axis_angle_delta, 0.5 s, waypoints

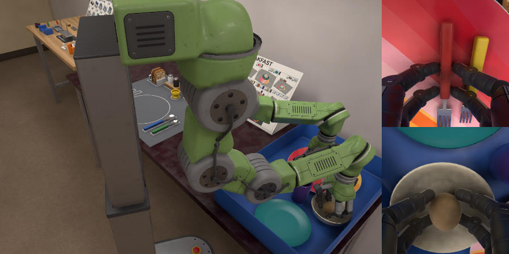R 511 -168 37, 0 0 -100, 0 100 0, 24, tips 19 -20 146, 18 20 146, -18 21 146, -18 -22 146. L 585 20 23, 0 0 -100, -40 92 0, 15, tips 18 16 146, 18 -15 146, -18 -15 146, -18 15 146. Base. Camera -76 -633 823, 20 78 -60, 97 -25 0

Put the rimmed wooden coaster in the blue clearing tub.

right position: 0.1 0.3 8.5; rotation: -0.27 -0.07 0.96 1.5; gripper: 8.3; thumb: -0.1 -3.1 0.0; index: 0.0 3.1 0.0; middle: 0.0 3.0 0.0; ring: 0.0 -3.1 0.0
left position: 0.0 0.2 8.9; rotation: 0.31 -0.37 -0.87 1.1; gripper: 7.3; thumb: 0.0 3.1 0.0; index: 0.0 -3.2 0.0; middle: 0.0 -3.2 0.0; ring: 0.0 3.1 0.0
